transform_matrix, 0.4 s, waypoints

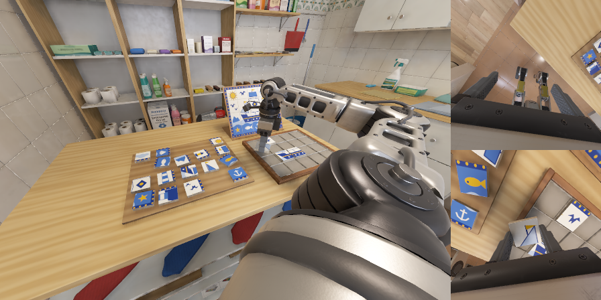R 281 -544 66, 0 0 -100, 28 -96 0, 54. L 377 145 246, 0 0 -100, 0 -100 0, 110. Base. Head -52 36. Camera 94 -69 391, 50 -64 -58, -78 -62 0
right matrix: 0.959 0.283 -0.002 0.281 0.283 -0.959 0.001 -0.544 -0.001 -0.002 -1.000 0.066; gripper: 0.054
left matrix: 1.000 0.001 0.001 0.377 0.001 -1.000 0.000 0.145 0.001 0.000 -1.000 0.246; gripper: 0.110
base: 0.000 0.000 0.000
head: -0.902 0.621

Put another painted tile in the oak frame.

right matrix: 0.943 -0.333 0.002 0.263 -0.333 -0.943 -0.002 -0.604 0.002 0.002 -1.000 0.054; gripper: 0.045
